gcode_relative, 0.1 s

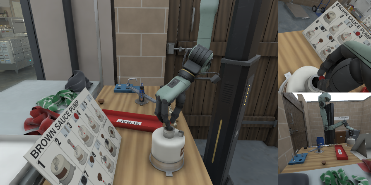R -23 471 186, 0 0 -100, 42 91 0, 5, tips 19 44 149, 31 70 150, 8 66 149, -14 52 67. Base. Camera -317 974 531, 62 -69 -38, -74 -67 1

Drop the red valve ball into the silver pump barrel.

G91 G1 X0.1 Y0.0 Z-3.0 A0.0 B0.0 C0.0 S0.0
